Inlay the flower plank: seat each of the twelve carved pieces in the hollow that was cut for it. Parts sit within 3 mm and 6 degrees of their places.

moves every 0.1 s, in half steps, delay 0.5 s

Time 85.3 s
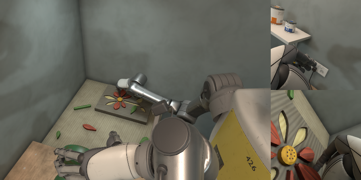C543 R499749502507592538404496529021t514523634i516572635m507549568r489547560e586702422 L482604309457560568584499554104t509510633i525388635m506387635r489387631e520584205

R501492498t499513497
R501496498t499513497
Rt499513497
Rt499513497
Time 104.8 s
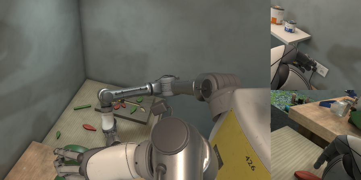C543 R492744409526596498496499400026t514521634i517580636m506547580r489544571e561680446 L481604309457560567584499554104t509510633i525388635m506387635r489387631e520584205

hold
R503500497t500501500i499498500
R511510494t501504501i500495500
R518520492i500494500
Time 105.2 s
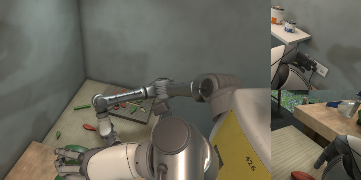C543 R490748405529596502508499400026t514521634i517580636m506547580r489544571e553681441 L482604309457560567584499554104t509510633i525388635m506387635r489387631e520584205

R523528491t501504500i500494500
R522528493t501505500i500494500
R517522496t501505500i500494500
R511514499t501505500i500494500
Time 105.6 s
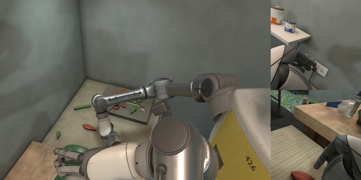C543 R490748405529596502509499400026t514522634i516579636m506547580r489544571e553681441 L481604309457560568584499554104t509510633i525388635m506387635r489387631e520584205

Rt501505500i500494500
R504500498t501505500i500494500
Rt500502500
Rt500504499i500494498
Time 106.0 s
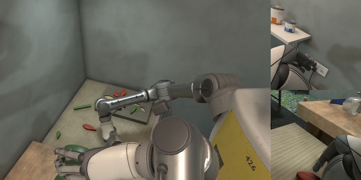C543 R494754403529596502509499400018t515526634i517573636m506547580r489544571e556684440 L482604309457560567584499554104t509510633i525388635m506387635r489387631e520584205

Rt501509497i502491496m500500497r500500498
Rt501513496i502488496r500500497
Rt501513496m500500497r500500497
Rt501513497m500500497r500500497
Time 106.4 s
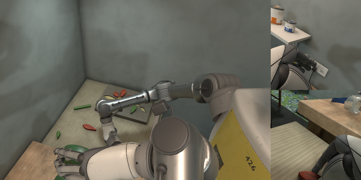C543 R495756403529596502508499400009t515531635i517567636m506547580r489544571e557684440 L482604309457560568584499554104t509510633i525388635m506387635r489387631e520584205

Rt501512497m500500497r500500497
R501494498t501512497m500500497r500500497
R501482498t501512497m500500497r500501497
R503466500t501512497m500500497r500501497
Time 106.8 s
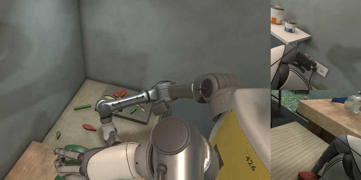C543 R495756403529596502508499400008t516532634i517565635m506548578r489544569e557684440 L482604309457560568584499554104t509510633i525388635m506387635r489387631e520584205

R503446500t501512497m500500497r500501497
R500432503500504500500t501512497m500500497
R498430511498514499500t501512497m500500497r500501498
R498438524500526497500t501512497m500500497
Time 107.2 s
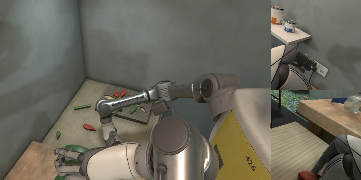C543 R495755403529596502508499400008t516532634i517565636m507548574r489544565e557684440 L482604309457560568584499554104t509510633i525388635m506387635r489387631e520584205

R494462540500542497500t501512497r500502499
R491482553500556497500t501512497
R491496563498564496500t501512497
R491498566498568499500t501512497e559506508
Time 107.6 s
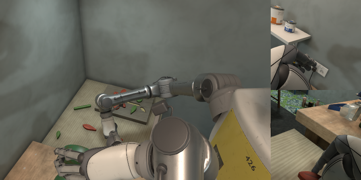C543 R495744404529596501506499400008t516532634i517565636m507548571r489545562e558681444 L482604309457560568584499554104t509510633i525388635m506387635r489387631e520584205

R491500566498570499500t501512497
R491500566498570499500t501512497
R491498566500570497500t501512497
R492500564498570499500t501512497
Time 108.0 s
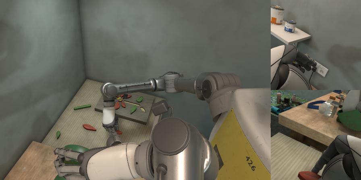C543 R493737411530595493480499402008t516532634i517565636m507548568r489547560e566677449 L482604309458560568584499554104t509510633i525388635m506387635r489387631e520584205

R492500564500570500500t501512497
R492500564500570500500t501512497i502488496
R492500564498570499500t501512497
R492500564497572500500t501512497
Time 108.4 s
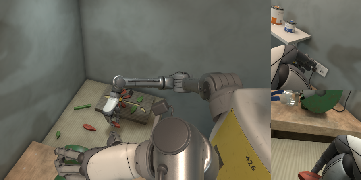C543 R490737426524594476431499428008t516532634i517565636m507548568r489547560e578678451 L482604309457560568584499554104t509510633i525388635m506387635r489387631e520584204

R493500563499572502500t501512497e535536462
R492500562499570502500t501512497e526544451
R493500560499570502500t501512497
R493500560500570500500t501512497
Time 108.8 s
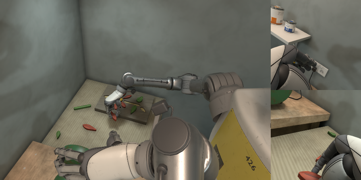C543 R487737440510593466405500470008t516532634i517565636m507548568r489547560e589679450 L482604309457560568584499554104t509510633i525388635m506387635r489387631e520584204

R492504559502570501500t501512497
R490508557500570503500t501512497
R490514557500570503500t501512497
R491520553500568500500t501512497
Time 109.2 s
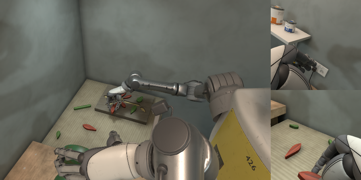C543 R485737453492592463402500520008t516532634i517565636m507548568r489547560e597685443 L482604309457560568584499554104t509510633i525388635m506387635r489387631e520584204

R492522543500558500500t501512497
R494520532502544501500t501512497
R496516520503528500500t501512497
R498512509503516500500t501512497
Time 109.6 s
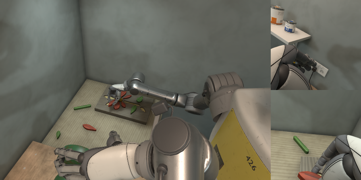C543 R482738467474592470424500565008t516532634i517565636m507548568r489547560e596696431 L482604309457560567584499554104t509510633i525388635m506387635r489387631e520584204

Rt501512497
Rt501512497
Rt501512497
Rt501512497
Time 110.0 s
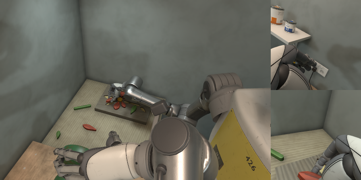C543 R480742476464591480452500588008t516532634i517565636m507548568r489547560e586704418 L481604309457560567584499554104t509510633i525388635m506387635r489387631e520584205

R501500498t501512497
R503506500502506501500t501512497
R504512498500510503500t501512497
R504514498t501512497
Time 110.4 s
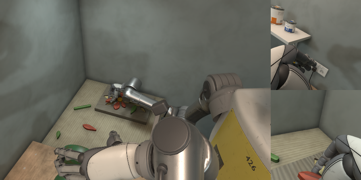C543 R480744477463591483456499590008t516532634i517565636m507548568r489547560e583705415 L482604309457560568584499554104t509510633i525388635m506387635r489387631e520584205

R504512498t501512497
R503510500503500500500t501512497
R504508498503500497500t501512497
R503504497504500495500t501512497
R501502498502500494500t501512497
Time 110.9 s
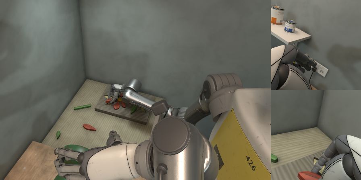C543 R480745477462591484460499591008t516532634i517565636m507548568r489547560e583706412 L482604309457560567584499554104t509510633i525388635m506387635r489387631e520584205

R501502498504500493500t501512497
R501502498505500491500t501512497
R500500497506500490500t501512497
R500500497505500491500
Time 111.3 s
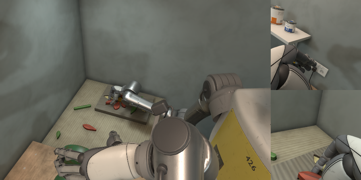C543 R480748477462591485460498592008t516532634i517565636m507548568r489547560e582707411 L482604309457560567584499554104t509510633i525388635m506387635r489387631e520584205

R500498497504500495500
R501498498501500498500
R501498498
hold
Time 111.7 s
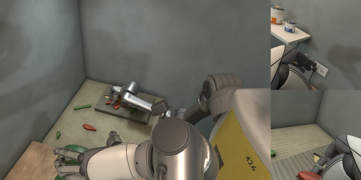C543 R480749477467594488460498592008t516532634i517565636m507548568r489547560e581707411 L482604309457560568584499554104t509510633i525388635m506387635r489387631e520584205

Rt501509498i501492498
Rt500503499i500497499
R501498498501500498500t500499500i500501500
hold
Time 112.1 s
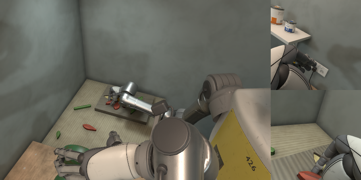C543 R480750477471595490460497592008t516532634i517565636m507548568r489547560e579707411 L482604309457560568584499554104t509510633i525388635m506387635r489387631e520584205

Rt500499500
Rt500499500i500500499
Rt500496500i500502500
Rt499492500i500509500m500500502r500498503
R501494498t498489500i499510500m500497505r500497507
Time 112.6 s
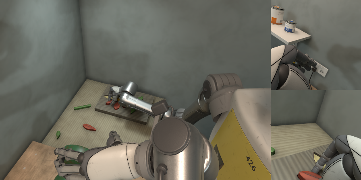C543 R480750477472595490460498592010t515532634i517567636m507548568r489547560e579707411 L482604309457560568584499554104t509510633i525388635m506387635r489387631e520584205

R501486498t498490500i499507500m500499507r500497507
R501474498t499496500m500500507r500499506
R500460494500498500500t500502500m500501506r500500504
R492452488501494498500t501505500m500500505r500500503
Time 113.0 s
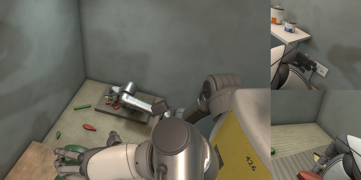C543 R480750477472596490460498592011t515530634i517568635m507548568r489547560e579707411 L482604309457560568584499554104t509510633i525388635m506387635r489387631e520584205

R471454472504484495500i500499500m500500502
R450464454505474491500m500500501
R426480433508462488500
R409490419509454487500
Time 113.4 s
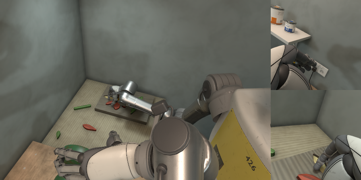C543 R480747477472596490460497592026t514520634i516577636m507547575r489544568e579707412 L482604309457560567584499554104t509510633i525388635m506387635r489387631e520584205

R401496410512450486500
R399496405512448486500
R399496405515446489500m500501501
R399496405516446490500
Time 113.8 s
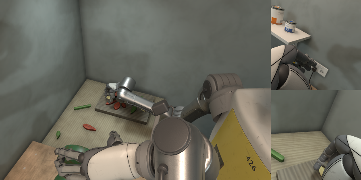C543 R474739472476597490451497587021t514524634i516577636m507547579r489544571e576705414 L482604309457560567584499554104t509510633i525388635m506387635r489387631e520584205

R401500404517446493500
R399506403517448493500
R402516405517448496500
R405522408515450497500
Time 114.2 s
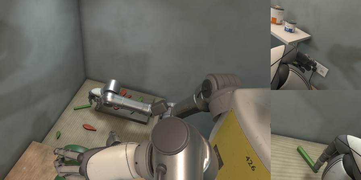C543 R454738454490599492424498565021t514525634i516577636m507546579r489544571e563702418 L481604309457560567584499554104t509510633i525388635m506387635r489387631e520584205

R422524422514458499500
R440522438511466502500
R463518460506478502500
R484512478503488503500
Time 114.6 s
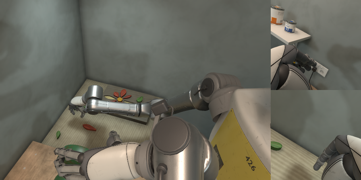C543 R434739436498600502405498531021t514525634i516577636m507547580r489544571e546696417 L482604309457560567584499554104t509510633i525388635m506387635r489387631e520584205

R497506492
hold
hold
hold
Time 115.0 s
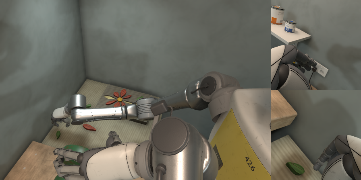C543 R417745420499599513400498501021t514525634i516577636m507547580r489544571e530690411 L481604309457560567584499554104t509510633i525388635m506387635r489387631e520584205

R498512496t501503500i500495500
R494526495t501504500i500494499
R494534492t501504500i500493499
R495532493t501504500i500494500
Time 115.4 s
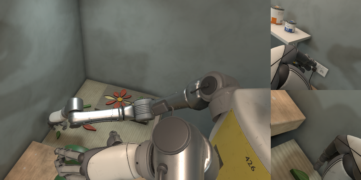C543 R414747418497599514400498495021t514525634i516577636m507547580r489544571e528689410 L482604309457560568584499554104t509510633i525388635m506387635r489387631e520584205

R498524493t501503500i500496500
R501514496t500503500i500496500
Rt500503500i500495500
Rt500504500
